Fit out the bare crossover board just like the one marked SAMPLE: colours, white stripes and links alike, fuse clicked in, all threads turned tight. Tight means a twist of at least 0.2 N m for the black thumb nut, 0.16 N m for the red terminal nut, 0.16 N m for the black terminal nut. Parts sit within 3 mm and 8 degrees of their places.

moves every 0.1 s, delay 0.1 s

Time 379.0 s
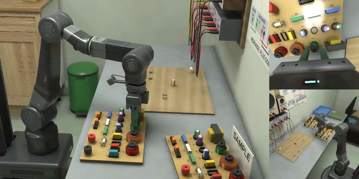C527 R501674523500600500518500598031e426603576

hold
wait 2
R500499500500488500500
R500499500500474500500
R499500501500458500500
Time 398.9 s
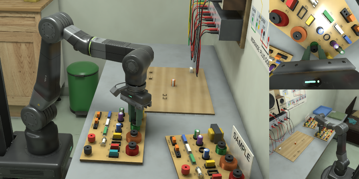C527 R501675523500600500449500586026e426603576

R500500501500509500500
hold
hold
hold
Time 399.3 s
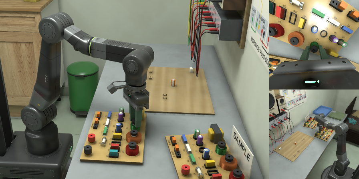C527 R501675523499600500456500590034e426603576

R499489500
R499479500
R499471501
R498467502500500500540
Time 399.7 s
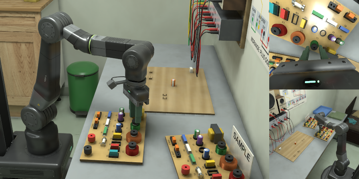C527 R501666523500600500456500590034e426603576

R495461503500500500540
R491457505500500500540
R488456507500500500540
R487460508500500500540
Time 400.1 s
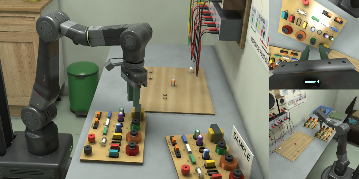C527 R497648525500600500456500590065e423602578

R489470506500500500540
R493480504500500500536
R496490502
hold
